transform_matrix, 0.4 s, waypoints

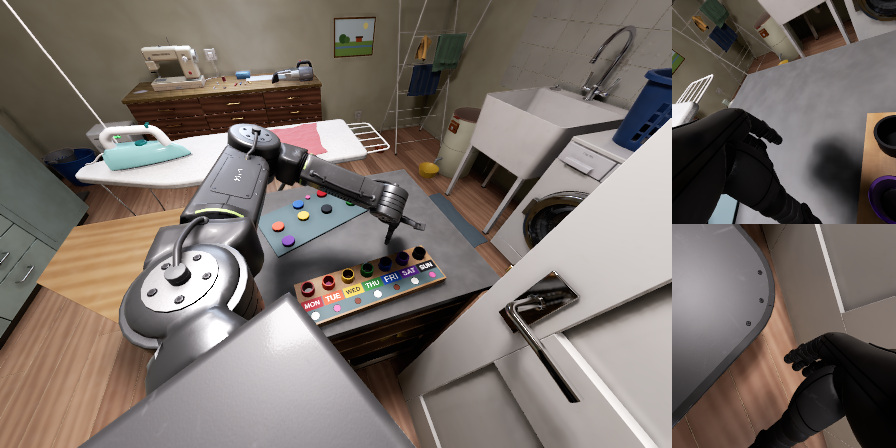R 42 -261 355, -49 -8 -87, 87 -2 -49, 81, tips 13 -10 103, 18 89 104, 3 90 105, -11 90 102, -24 88 86. L 523 282 862, -1 -1 -100, -91 -42 2, 55, tips 13 7 104, 13 -85 105, 5 -37 63, -8 -33 56, -18 -33 50. Base. Head 48 47. Camera 105 60 1362, 46 51 -73, 74 -67 0
right matrix: -0.020 0.874 -0.486 0.042 0.996 -0.023 -0.083 -0.261 -0.084 -0.485 -0.870 0.355; gripper: 0.081; thumb: 0.013 -0.010 0.103; index: 0.018 0.089 0.104; middle: 0.003 0.090 0.105; ring: -0.011 0.090 0.102; little: -0.024 0.088 0.086
left matrix: 0.416 -0.909 -0.012 0.523 -0.909 -0.416 -0.011 0.282 0.005 0.015 -1.000 0.862; gripper: 0.055; thumb: 0.013 0.007 0.104; index: 0.013 -0.085 0.105; middle: 0.005 -0.037 0.063; ring: -0.008 -0.033 0.056; little: -0.018 -0.033 0.050
base: 0.000 0.000 0.000
head: 0.840 0.817

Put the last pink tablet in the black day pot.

right matrix: -0.020 0.874 -0.485 0.042 0.996 -0.023 -0.083 -0.261 -0.084 -0.485 -0.871 0.355
left matrix: 0.441 -0.897 -0.002 0.532 -0.897 -0.441 -0.001 0.291 0.000 0.002 -1.000 0.862; gripper: 0.056; thumb: 0.012 0.007 0.104; index: 0.013 -0.086 0.105; middle: 0.005 -0.037 0.062; little: -0.018 -0.033 0.049
